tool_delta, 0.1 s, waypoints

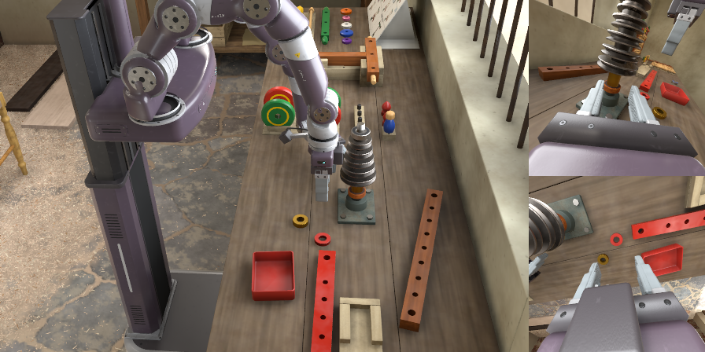R 99 890 1108, 1 100 -1, -14 0 -99, 63. L 168 977 1311, 35 0 -94, -93 -8 -35, 45. Base. Camera 1869, -3 61 79, 100 5 0

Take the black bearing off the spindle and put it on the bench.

R507491423500499500500 L500500500500500500500 B500500500
